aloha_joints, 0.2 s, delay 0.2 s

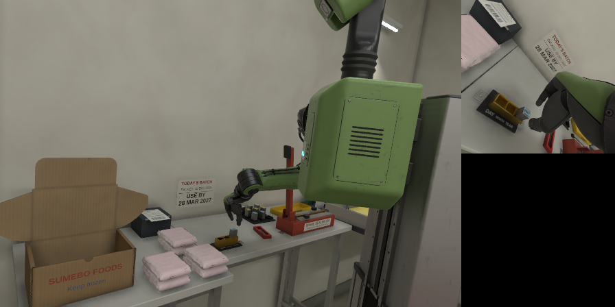R joints -32 55 133 -100 77, 273 -434 103, -21 -27 -94, 62 -78 9, 17, tips 14 25 124, 15 69 126, 6 44 74, -10 40 66. Torso joints 778. Base. Camera 247 644 491, 6 -99 -13, -99 -8 11
[-0.554, 0.957, 2.317, -1.748, 1.336, 0.17, 0.014, 0.025, 0.124, 0.015, 0.069, 0.126, 0.006, 0.044, 0.074, -0.010, 0.040, 0.066, 0.778, 0.000, 0.000, 0.000]

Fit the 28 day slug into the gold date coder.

[-0.554, 0.957, 2.315, -1.747, 1.334, 0.17, 0.015, 0.026, 0.124, 0.014, 0.068, 0.125, 0.006, 0.044, 0.074, -0.010, 0.040, 0.066, 0.778, 0.002, 0.000, -0.022]
